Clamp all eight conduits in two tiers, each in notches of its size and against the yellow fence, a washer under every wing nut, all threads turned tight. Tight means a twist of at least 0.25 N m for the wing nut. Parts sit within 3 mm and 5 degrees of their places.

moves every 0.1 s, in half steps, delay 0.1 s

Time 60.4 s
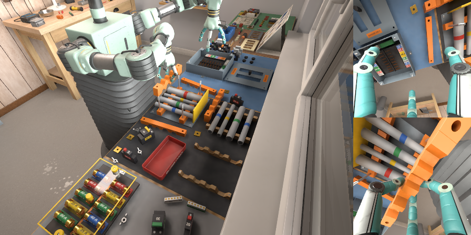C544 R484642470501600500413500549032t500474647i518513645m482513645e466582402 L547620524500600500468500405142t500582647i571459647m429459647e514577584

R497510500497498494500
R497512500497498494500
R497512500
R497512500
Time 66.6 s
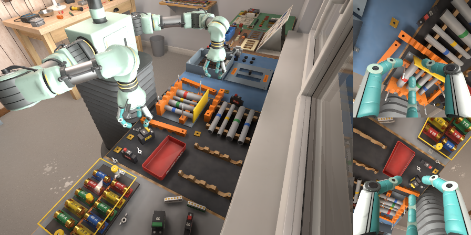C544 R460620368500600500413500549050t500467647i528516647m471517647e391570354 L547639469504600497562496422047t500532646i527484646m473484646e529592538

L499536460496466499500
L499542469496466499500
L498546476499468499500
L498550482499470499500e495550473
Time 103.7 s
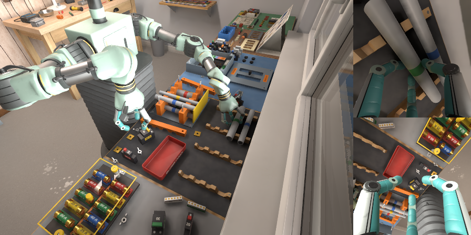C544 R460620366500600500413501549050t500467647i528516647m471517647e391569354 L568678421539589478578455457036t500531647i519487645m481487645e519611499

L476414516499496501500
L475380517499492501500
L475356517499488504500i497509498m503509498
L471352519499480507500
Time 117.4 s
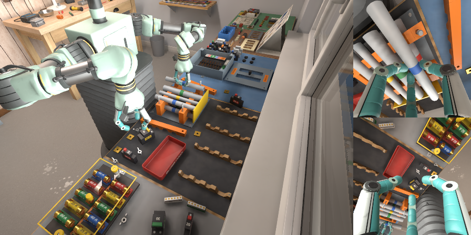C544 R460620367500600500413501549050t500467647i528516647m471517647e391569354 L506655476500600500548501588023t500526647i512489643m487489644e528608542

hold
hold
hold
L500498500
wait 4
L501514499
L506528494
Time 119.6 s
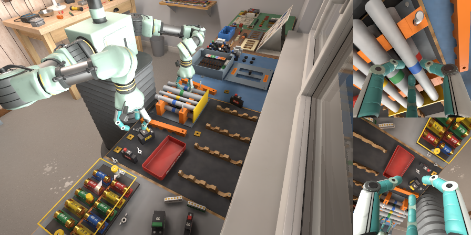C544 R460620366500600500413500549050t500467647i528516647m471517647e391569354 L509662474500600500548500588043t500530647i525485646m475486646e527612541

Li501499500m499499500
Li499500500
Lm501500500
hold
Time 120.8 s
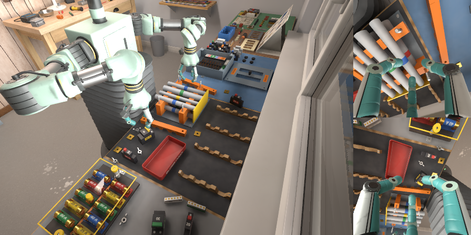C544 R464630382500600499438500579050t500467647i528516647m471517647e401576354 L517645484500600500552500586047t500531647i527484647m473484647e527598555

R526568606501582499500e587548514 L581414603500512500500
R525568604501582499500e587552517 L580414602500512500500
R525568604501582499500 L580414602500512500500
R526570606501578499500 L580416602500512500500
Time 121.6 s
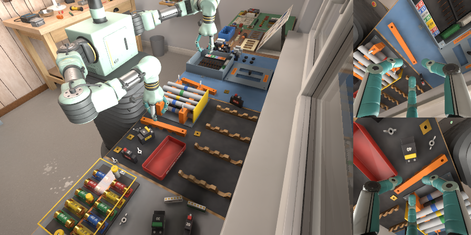C544 R473652414500600499516501599050t500467647i528516647m471517647e429594362 L541621514499600499562501579047t500531647i527484647m473485647e518581578

R508564544501548499500 L500492503
R503548520501530499500
R499528507
R497512503500508500500
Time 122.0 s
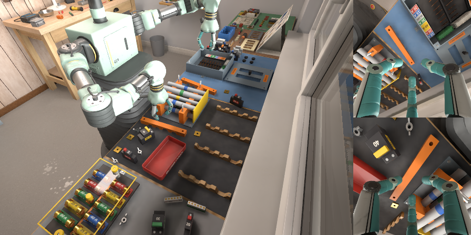C544 R475662422500600500540500592050t500467647i528516647m471517647e433602365 L542620515500600500562500578047t500531647i527484647m473484647e518580579

hold
L497498500
R499498499
hold
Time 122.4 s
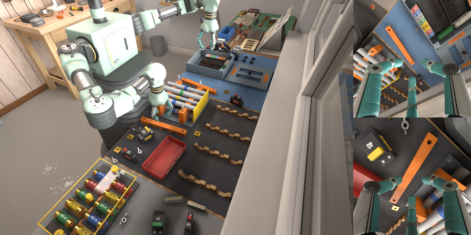C544 R474663422499600500542501591050t500467647i528516647m471517647e434602365 L542620515500600500562500578047t500531647i527484647m473484647e518580579

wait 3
R496498499 L496496499
R496498496
hold
L497496497
hold
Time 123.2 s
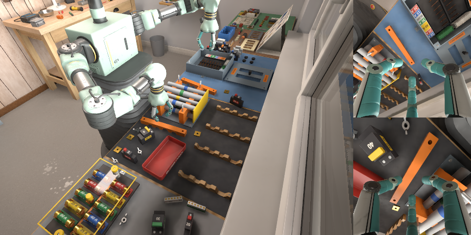C544 R474663421499600500542501591050t500467647i528516647m471517647e433602365 L542620515500600500562500578047t500531647i527484647m473484647e518580579

hold
hold
R499532501
R499566501501500499500
R499588501
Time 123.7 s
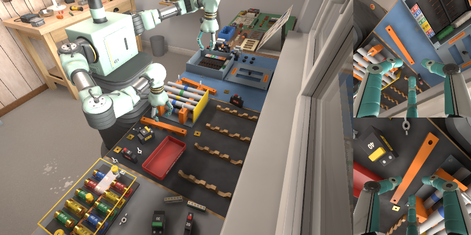C544 R474665421499600500542500591050t500467647i528516647m471517647e433605365 L542620515500600500562500578047t500531647i527484647m473484647e518580578

R497584500
R497558500
R497532500
hold
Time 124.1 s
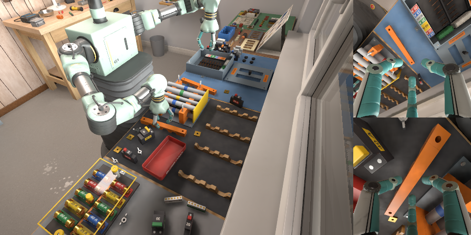C544 R474677422500600500542500591050t500467647i528516647m471517647e432612366 L542620515500600500562500578047t500531647i527484647m473484647e518580578

hold
hold
hold
Rt500509500i493496500m507496500
Rt500512500i490494500m510494500
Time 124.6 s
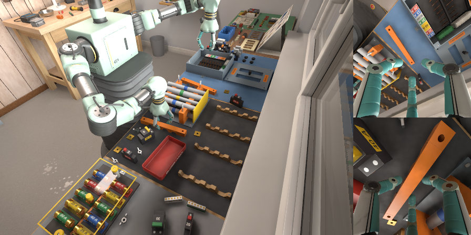C544 R475678422500600500542500591047t500469647i527516647m472516647e432612366 L542620515500600500562500578047t500531647i527484647m473484647e518580578

Rt500512500i489494500m510494500
Rt500502499i499499499m505497499
Rt500504497i497496497m503496497
Rt500506497i496495497m504495497
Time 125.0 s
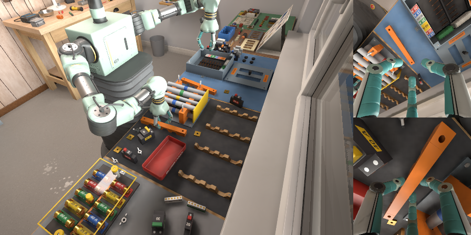C544 R474678422500600500542500591036t500473647i522514647m479514647e432612366 L542620515500600500562500578047t500531647i527484647m473484647e518580578

Rt500509497i494494497
Ri495495498m504495498
Rt500508498
hold
Ri497494499
Ri495495498m505496498
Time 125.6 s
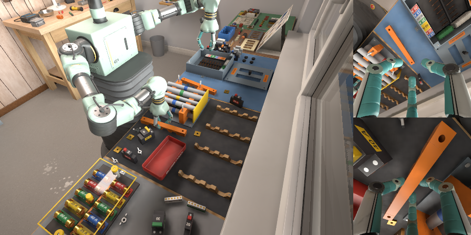C544 R474678422500600500542500591035t500474647i521513646m479514646e432612366 L542620515500600500562500578047t500531647i527484647m473484647e518580578

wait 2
R497488500
R497468500
R497436500500498500500
R499400499500494500500
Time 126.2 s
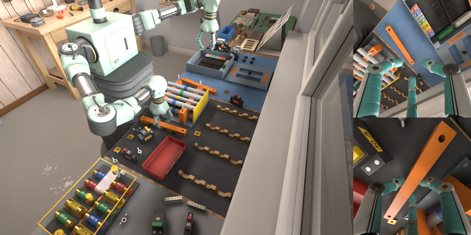C544 R475675422500600500542500591034t500474647i520514646m480514646e432610366 L542620515500600500562500578047t500531647i527484647m473484647e518580578

R497372500500488500500
R501356501500482500500
R509360508500472500500m503495499
R523376519500462500500
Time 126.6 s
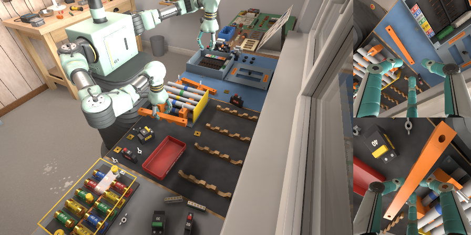C544 R475655422500600500534500594034t500474647i520514646m480514646e434597365 L542620515500600500562500578047t500531647i527484647m473484647e518580578

R539404532500448500500m504495498
R552434541500434500500
R562458548500424500500
R569476555500420500500
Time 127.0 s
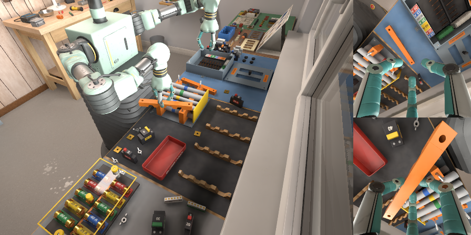C544 R482643427500600500504500600034t500474647i520514646m480513646e441587370 L542620515500600500562500578047t500531647i527484647m473484647e518580578

R575484558500418500500
R577488561501418499500
R579488562501416499500
R580488561500416497500
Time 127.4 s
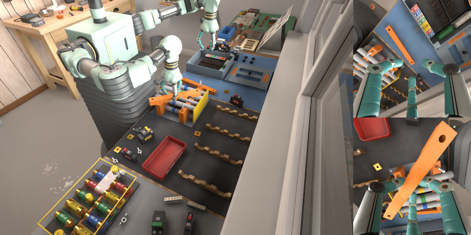C544 R494641436499600500462499592034t500474647i520514646m480513646e452582380 L542620515500600500562500578047t500531647i527484647m473484647e518580578

R579490562500416497500
R580488561500416497500
R573496557500424500500
R562506548500434500500
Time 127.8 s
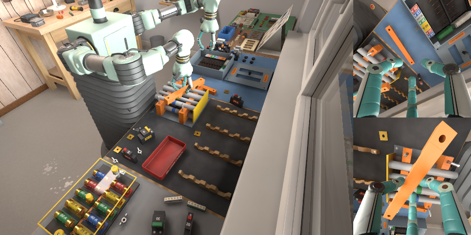C544 R507640446499600500426500567034t500474647i520514646m480513646e461578393 L542620515500600500562500578047t500531647i527484647m473484647e518580578

R544512535500450500500
R527512521500468497500
hold
hold
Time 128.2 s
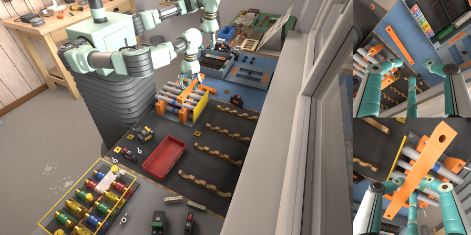C544 R513642451499600500413500549034t500474647i520514646m480513646e465578399 L542620515500600500562500578047t500531647i527484647m473484647e518580578

hold
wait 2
R497500500
R497504500500500497500
R497508500500498494500
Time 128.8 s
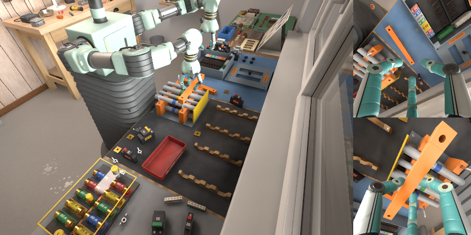C544 R513642451500600500413500549034t500474647i520514646m480513646e465578399 L542620515500600500562500578047t500531647i527484647m473484647e518580578

R497510500500498492500
R497512500
R496512499
R497514497
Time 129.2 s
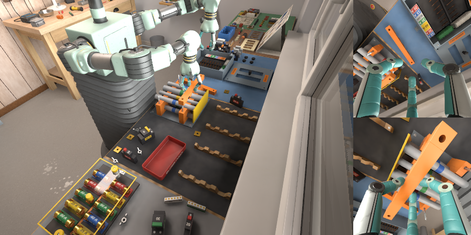C544 R513644451503600499412503548034t500474647i520514646m480513646e464580398 L542620515500600500562500578047t500531647i527484647m473484647e518580578

R497514497
R497514500
R497512500
R497512500
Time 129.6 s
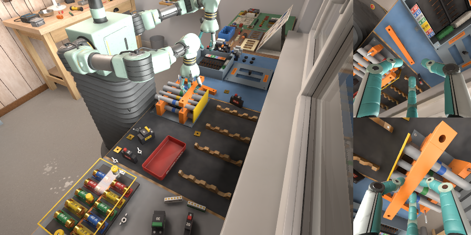C544 R513647451504600499412503548034t500474647i520514646m480513646e464582398 L542620515500600500562500578047t500531647i527484647m473484647e518580578

R497512500
R496514499
R497514500
R496514499
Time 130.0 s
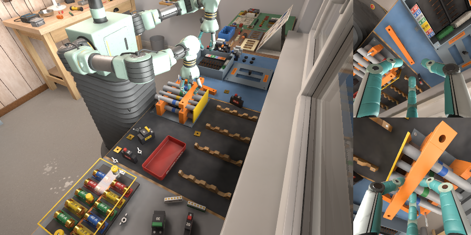C544 R513650451503600499412503548034t500474647i520514646m480513646e465583398 L542620515500600500562500578047t500531647i527484647m473484647e518580578

R497512500
R497512500
R497512500
R497510500
